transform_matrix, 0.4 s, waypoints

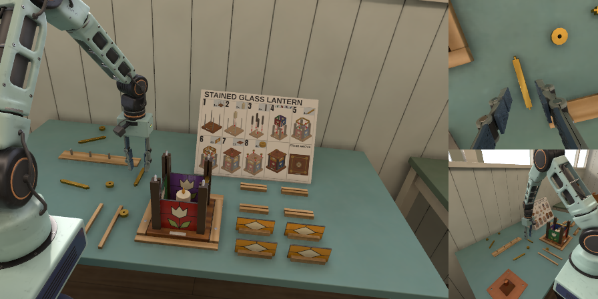R 478 -100 55, 1 0 -100, 1 100 0, 42. Base. Camera -375 -400 657, 86 2 -51, 7 -99 8
matrix: -1.000 0.011 0.011 0.478 0.011 1.000 -0.002 -0.100 -0.011 -0.001 -1.000 0.055; gripper: 0.042
base: 0.000 0.000 0.000

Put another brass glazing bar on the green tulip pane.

matrix: -1.000 0.012 0.011 0.478 0.012 1.000 -0.001 -0.100 -0.011 -0.001 -1.000 0.023
